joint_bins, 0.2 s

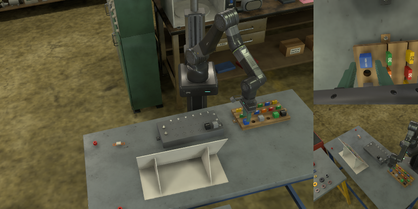R joints -34 45 80 0 55 109, 542 242 72, 0 0 -100, -97 -24 0, 39. Torso joints 501. Base. Camera 1976 -102 1406, -76 -8 -64, -2 100 -9

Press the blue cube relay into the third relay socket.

128 132 129 128 123 128 90 128 128 128 128
